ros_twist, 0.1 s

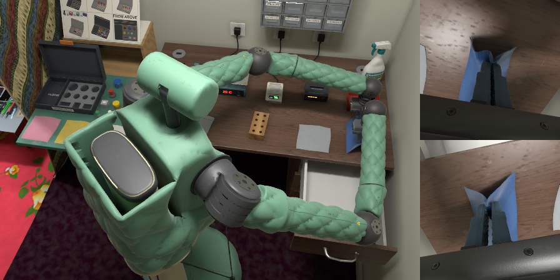R 860 -215 236, 0 0 -100, -69 72 0, 7. L 951 -126 236, 0 0 -100, 70 -72 0, 2. Base. Camera -247 -638 1673, 33 49 -81, 79 -62 -5

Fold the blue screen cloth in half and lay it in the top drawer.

right_twist: {linear: {x: -0.002, y: -0.004, z: 0.043}, angular: {x: 0.03, y: -0.02, z: 0.00}}
right_gripper: {position: 0.006}
left_twist: {linear: {x: 0.001, y: 0.006, z: 0.048}, angular: {x: 0.00, y: 0.00, z: 0.00}}
left_gripper: {position: 0.000}
cmd_vel: {linear: {x: 0.000, y: 0.000}, angular: {z: 0.00}}
